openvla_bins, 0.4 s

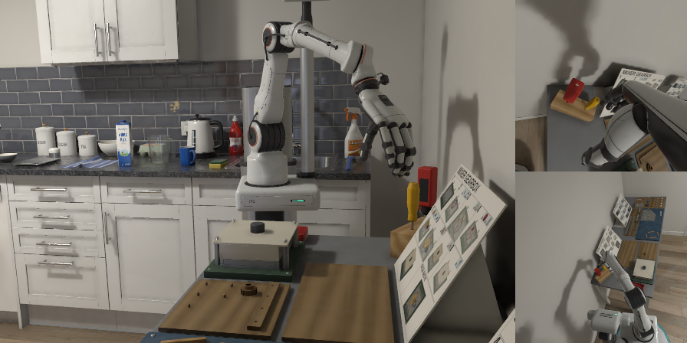R 342 -27 1421, -10 95 30, 59 29 -75, 118, tips 21 -3 177, 30 136 178, 6 136 178, -18 137 173, -39 138 151. Base. Camera 471, -2 -98 -17

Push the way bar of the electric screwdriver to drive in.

194 115 122 154 100 145 220 128 128 128 128 128 128 128 128 128 128 128 128 128 128 128 128 128 128
